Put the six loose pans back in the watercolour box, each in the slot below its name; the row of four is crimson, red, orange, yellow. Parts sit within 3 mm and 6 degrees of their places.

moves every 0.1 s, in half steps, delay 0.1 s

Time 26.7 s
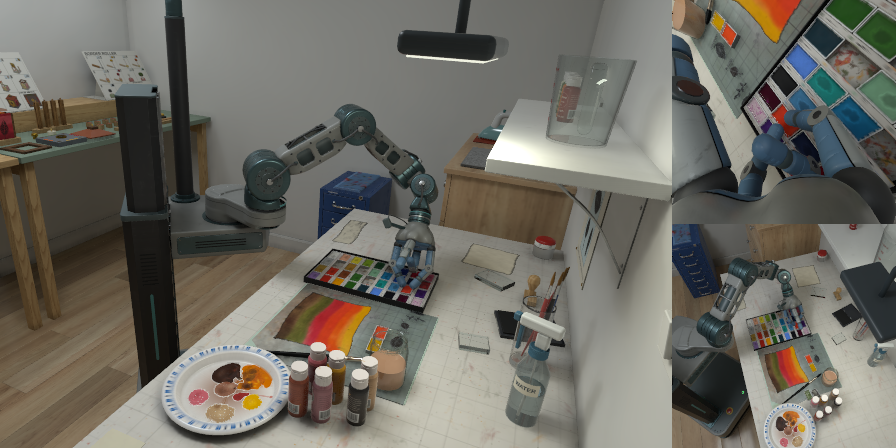C522 R557648523484580442536559572084t500374636i514500658m500477598r486500659e515555561

Ri504500500r496500500
Ri506500500r494500500
hold
Ri503500500r497500500
hold
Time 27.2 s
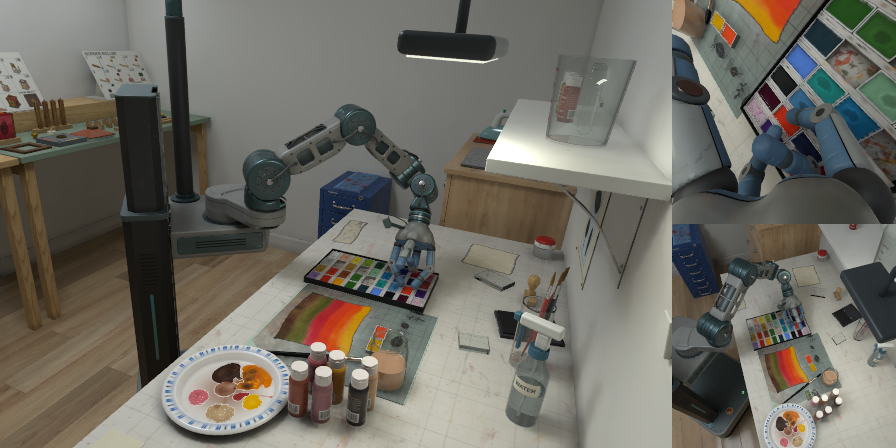C522 R557648523484580442536559572084t500374636i519500658m500477598r482500659e515555561

Ri499500499r501500499
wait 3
R500486500
R498470495
R490462478
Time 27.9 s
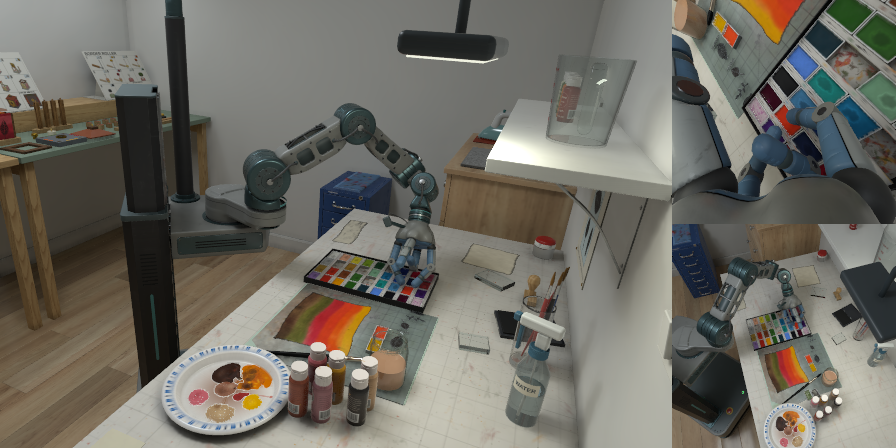C522 R557646523484580442536559572084t500374636i518500657m500477598r482500658e515554561

R479462454501498502500
R468470429500498504500
R460478411501496506500
R457490401501496508500
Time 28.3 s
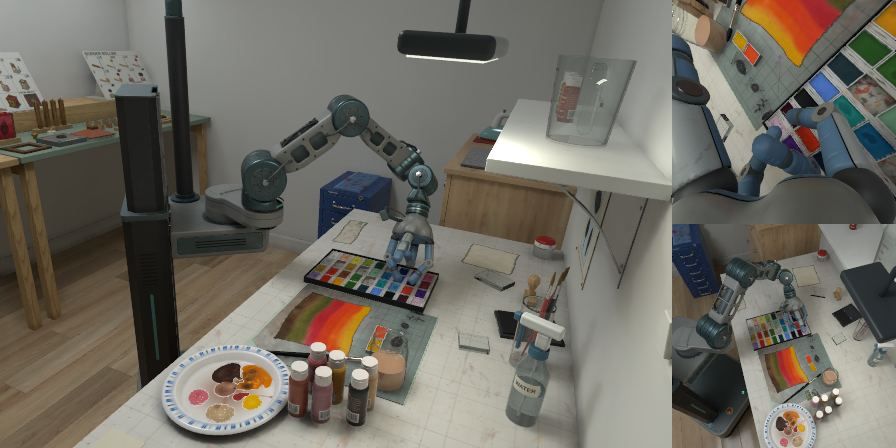C522 R552639512483580442534560573084t500374636i518500657m500477598r482500658e511548556

R456496397501496506500
R455504400501496506500e472498438
R456508403501494506500
R461514412500496504500
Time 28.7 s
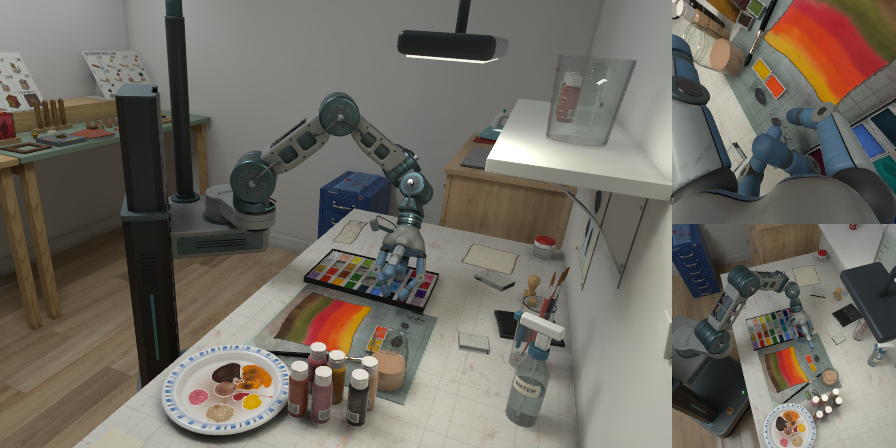C522 R541639488481579442527561575084t500374636i518500657m500477598r482500658e504546540

R468518429499498503500
R477524449
R484526464500500500500
R492520482
